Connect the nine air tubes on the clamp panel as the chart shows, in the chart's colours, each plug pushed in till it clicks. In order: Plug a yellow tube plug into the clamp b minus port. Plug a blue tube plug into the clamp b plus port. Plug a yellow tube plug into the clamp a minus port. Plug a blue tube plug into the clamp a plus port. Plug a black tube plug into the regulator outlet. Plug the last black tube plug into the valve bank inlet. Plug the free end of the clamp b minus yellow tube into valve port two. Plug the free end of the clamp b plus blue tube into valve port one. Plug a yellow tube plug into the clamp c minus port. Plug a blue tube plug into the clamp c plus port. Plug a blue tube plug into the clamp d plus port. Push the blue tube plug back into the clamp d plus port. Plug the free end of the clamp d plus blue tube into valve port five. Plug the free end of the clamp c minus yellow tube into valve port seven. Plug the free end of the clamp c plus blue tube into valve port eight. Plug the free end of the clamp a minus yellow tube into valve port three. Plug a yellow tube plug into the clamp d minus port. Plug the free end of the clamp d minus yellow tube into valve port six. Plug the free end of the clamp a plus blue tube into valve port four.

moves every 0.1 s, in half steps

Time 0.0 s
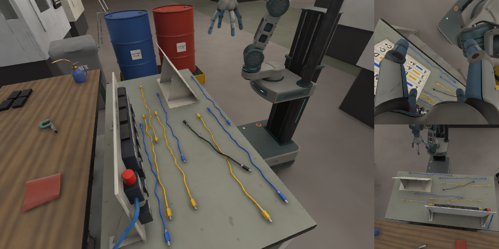C540 R551568531500600500526500403160t500407658i593500658m500593658r407500658e611541520

hold
R500494500
R500482500e500482500
R500466500e500464500
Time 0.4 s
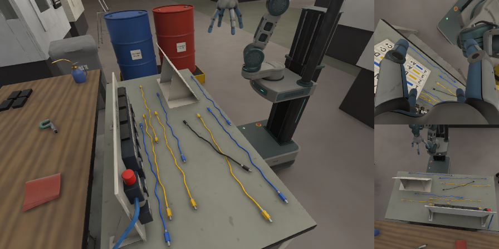C540 R551565531500600500526500403160t500407658i593500658m500593658r407500658e611540520

R500452500e500454500
R500444500e493454489
R500450500e497454497
R500456500e500456500
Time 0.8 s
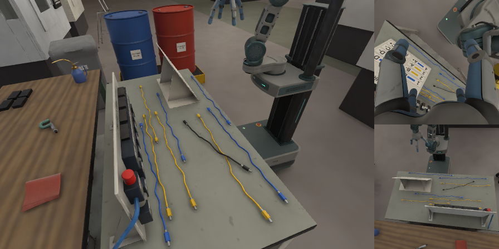C540 R551555531500600500526500403160t500407658i593500658m500593658r407500658e610530520

R499458502e501458503
R500462500e502458505
R501478498e507466505
hold
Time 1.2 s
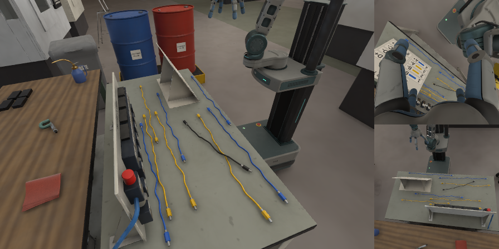C540 R551548531500600500526500403160t500407658i593500658m500593658r407500658e611522520

hold
hold
hold
hold
R491504495499522504500t500506500i494500500m500494500r506500500
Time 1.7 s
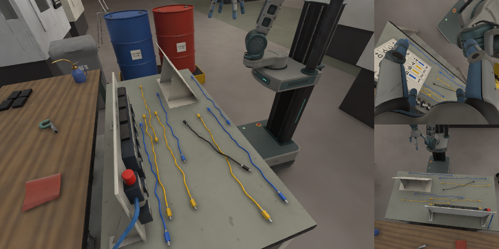C540 R551548531500600500526500403160t500407658i593500658m500593658r407500658e611521520

R482510490497546509500t500512500i488500500m500488500r512500500
R476514483494562513500t500511500i489500500m500489500r511500500
R473516480492570512500t500511499i489500499m500489499r511500499
R470516481490574511500t500511500i489500500m500489500r511500500
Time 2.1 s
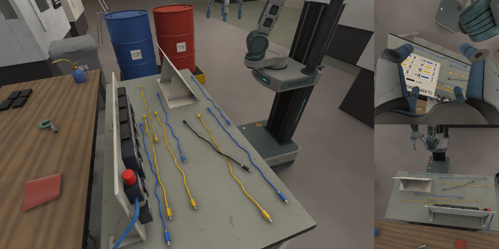C540 R547550529493600498492497400144t500419658i582500658m500582658r418500658e613521517

R470516481489574513500t500511500i489500500m500489500r511500500
R472516482487574513500t500512500i488500500m500488500r512500500
R473516480485574512500t500511500i489500500m500489500r511500500
R470518481482572511500t500512500i489500500m500489500r511500500
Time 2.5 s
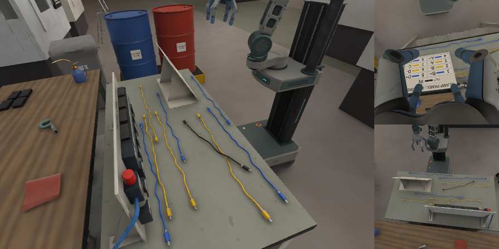C540 R540554524482598495436484425112t500436658i566500658m500566658r434500658e614521514

R472516482482568511500t500512500i489500500m500489500r511500500
R479514488485554507500t500512500i489500500m500489500r511500500
R484510490487538506500t500512500i488500500m500488500r512500500e478496545
R488508492490530505500t500512500i488500500m500488500r512500500e474498557
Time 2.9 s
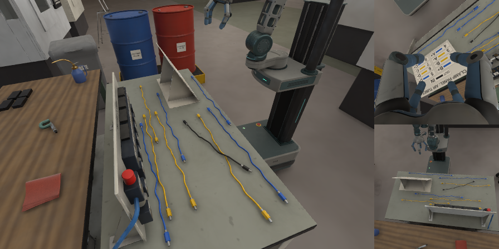C540 R535557521473596493413473458083t500451658i553500658m500553658r447500658e612521522

R488508492490528503500t500512500i488500500m500488500r512500500e476500574
R489508494489530502500t500513500i487500500m500487500r513500500e483504592
R487508494487532502500t500513500i487500500m500487500r513500500e488506602
R488508492486534504500t500511500i487500500m500487500r513500500e497506594
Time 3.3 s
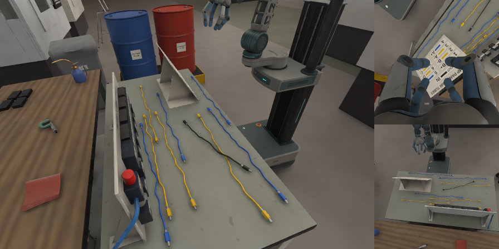C540 R532559520469595493407468481052t500467658i538500658m500538658r462500658e608522539

R489506490485534506500t500506500i488500500m500488500r512500500e500506580
R487506487481538506500t500505498i492500497m500492497r508500497e501506570
R480508485475550506500t500501500i497500500m500497500r503500500e503504565
R476512483470560507500i498500500m500498500r502500500
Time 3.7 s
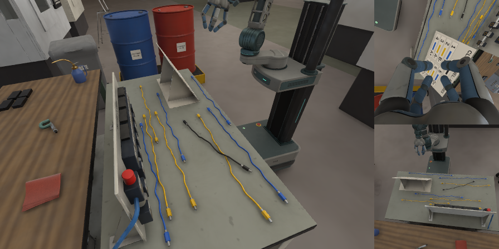C540 R528561517463593491408465514033t500475657i527500657m500527657r473500657e607522553

R476514479466564507500
R476516477463566508500i499500500m500499500r501500500
R476516479459566507500
R473518480458564506500
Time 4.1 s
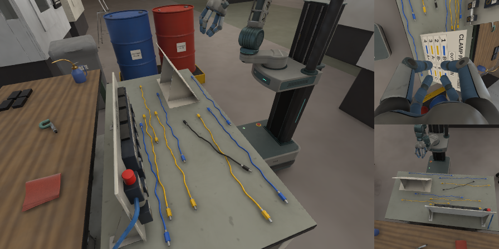C540 R523564514455589490424469557034t500474658i526500657m500526657r474500657e608523559

R473518480458564506500
R473518480456562506500
R472518478454562503500
R473518480453560503500
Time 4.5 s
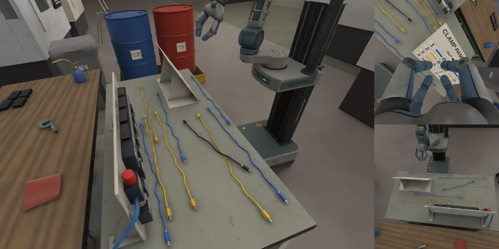C540 R516569509445582486467494594034t500474658i526500657m500526657r474500657e609523559

R473518480452560505500
R473520480450558504500
R471520479448556503500
R472520482451554502500
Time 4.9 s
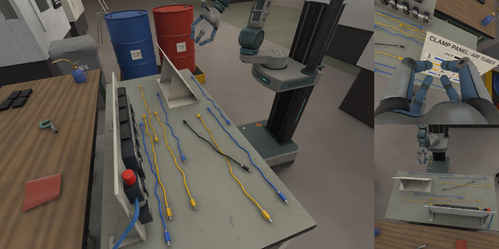C540 R510572505437576483508528596034t500474658i526500657m500526657r474500657e608523558

R478516484457544502500
R484512486468532502500
R492506493481518500500e494498500
R496502499494506500500
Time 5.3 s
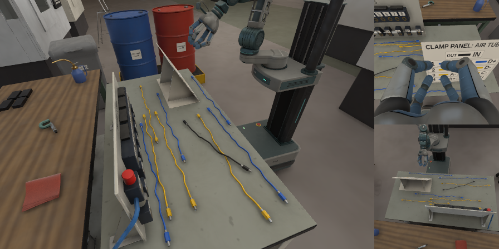C540 R506575502432571482530550581034t500474658i526500657m500526657r474500657e607522556

hold
hold
hold
E508502
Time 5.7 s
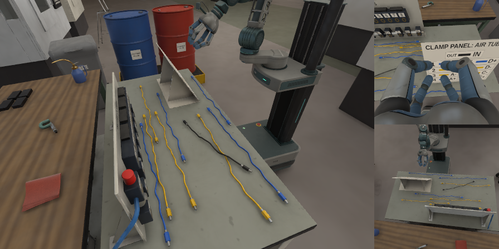C540 R506575502432571482530550581034t500474658i526500657m500526657r474500657e607522556

E530509
E561518
E593528
E621537
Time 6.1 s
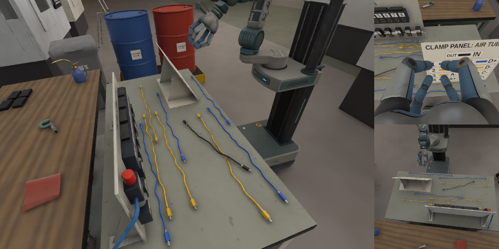C540 R506575502432571482530550581034t500474658i526500657m500526657r474500657e607522556

E640542
E648545
E645544
E630539
